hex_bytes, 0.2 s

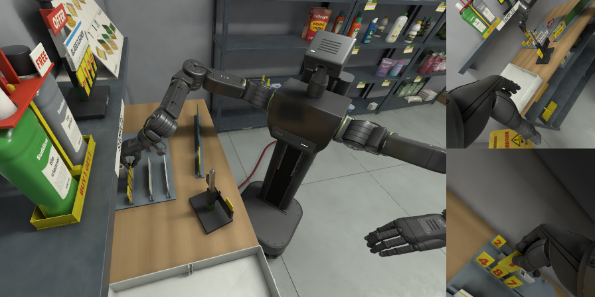R -281 584 493, -21 98 -4, -94 -21 -28, 0, tips 13 30 104, 20 42 105, 4 43 105, -8 34 49, -18 34 44. L 414 461 202, 0 100 -1, 100 0 -4, 81, tips 13 10 103, 18 -89 104, 3 -90 105, -11 -90 102, -24 -88 86. Base. Camera 1609, 5 70 72, 100 -7 0

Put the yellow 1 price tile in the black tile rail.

8F25E075A81E7D1787FFF80080080080080080080080080080180D7EB8008008007FC802802800800800000800800800800800800800800800800800800800800800800800800
